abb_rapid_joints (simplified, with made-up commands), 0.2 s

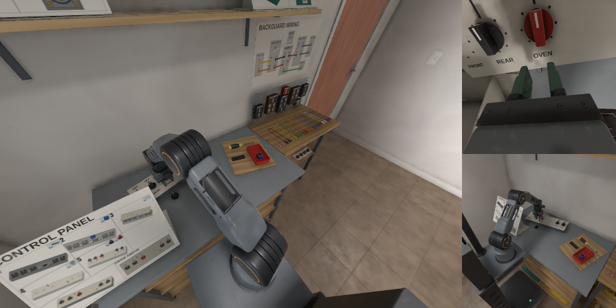R joints -16 45 85 0 49 0, 570 144 101, 1 1 -100, 26 -97 0, 30. Torso joints 580. Base. Camera 8 122 750, 59 -39 -71, -54 -84 0
MoveAbsJ [-15.6,45.3,84.9,0.2,49.1,0.4], v10, fine, tool0;
g_MoveTo 30.1;
Set_torso [580.0];
Set_base [0.0,0.0,0.0];

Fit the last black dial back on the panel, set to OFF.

MoveAbsJ [-16.3,40.3,95.1,0.3,44.2,1.0], v300, fine, tool0;
